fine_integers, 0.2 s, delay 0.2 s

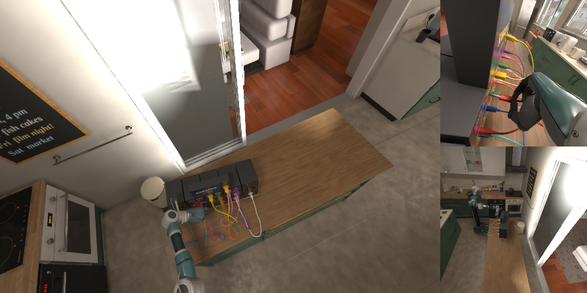R 756 -224 1058, 36 -12 -93, 11 -98 17, 0, tips 16 37 106, 19 53 108, 7 45 62, -10 43 55, -22 42 51. Base. Camera 483 -516 2213, 51 17 -84, 9 -99 -14
75616,-22380,105849,29391,2086,5352,0,1584,3739,10561,1884,5321,10834,672,4548,6217,-993,4287,5549,-2162,4173,5068,0,0,0

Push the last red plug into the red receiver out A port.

75907,-22139,106297,29417,1913,6341,0,1768,4412,10241,2016,4626,10401,673,4504,6259,-1035,4283,5572,-2093,4089,5163,2,1,-1
